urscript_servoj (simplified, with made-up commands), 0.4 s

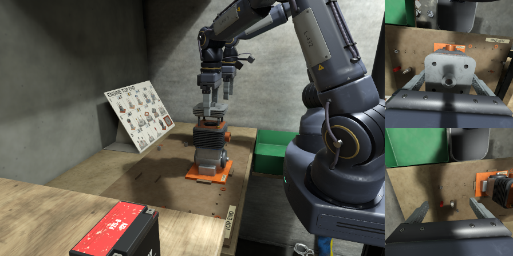R joints -24 11 -31 102 -15 66 -1, 410 -293 1051, 0 1 -100, -1 100 1, 102. L joints -46 39 -10 84 -10 70 42, 428 -51 1045, 0 0 -100, 0 100 0, 106. Torso joints 529. Base. Camera 242 742 1242, 29 -91 -31, -95 -30 -1
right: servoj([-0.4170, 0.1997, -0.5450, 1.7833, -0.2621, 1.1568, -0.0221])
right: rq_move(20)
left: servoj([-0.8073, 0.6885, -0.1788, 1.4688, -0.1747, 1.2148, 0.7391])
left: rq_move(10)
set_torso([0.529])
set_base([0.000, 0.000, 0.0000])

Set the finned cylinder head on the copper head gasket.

left: servoj([-0.8063, 0.6935, -0.1788, 1.4815, -0.1753, 1.1962, 0.7419])
left: rq_move(37)
set_base([0.000, 0.000, 0.0001])
